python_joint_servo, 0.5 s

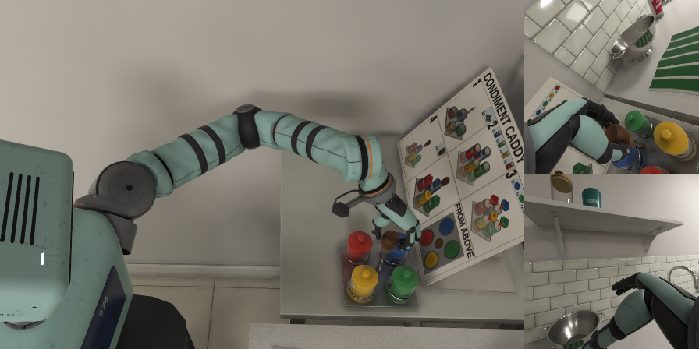R joints 10 131 22 139 -151 55 -40, 460 -206 347, 68 53 -51, 72 -58 37, 81, tips 13 -10 103, 18 89 104, 3 89 105. L joints 63 65 -31 100 98 -95 53, 564 263 153, -1 0 -100, -95 30 1, 32, tips 14 -17 105, 20 -61 105, 5 -62 105. Torso joints 244. Base. Camera 387 -188 874, -9 62 -77, 99 13 -2
right.servo_j([0.172, 2.282, 0.381, 2.427, -2.641, 0.967, -0.694])
right.gripper.move(0.081)
right.move_thumb(0.013, -0.010, 0.103)
right.move_index(0.018, 0.089, 0.104)
right.move_middle(0.003, 0.089, 0.105)
left.servo_j([1.092, 1.142, -0.539, 1.749, 1.718, -1.658, 0.921])
left.gripper.move(0.032)
left.move_thumb(0.014, -0.017, 0.105)
left.move_index(0.020, -0.061, 0.105)
left.move_middle(0.005, -0.062, 0.105)
torso.move(0.244)
base.move(0.000, 0.000, 0.000)

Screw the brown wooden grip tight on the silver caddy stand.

right.servo_j([0.171, 2.284, 0.383, 2.427, -2.641, 0.968, -0.693])
left.servo_j([1.255, 1.148, -0.767, 1.828, 1.620, -1.930, 1.743])
left.gripper.move(0.011)
left.move_thumb(0.013, -0.028, 0.102)
left.move_index(0.020, -0.055, 0.104)
left.move_middle(0.005, -0.057, 0.104)
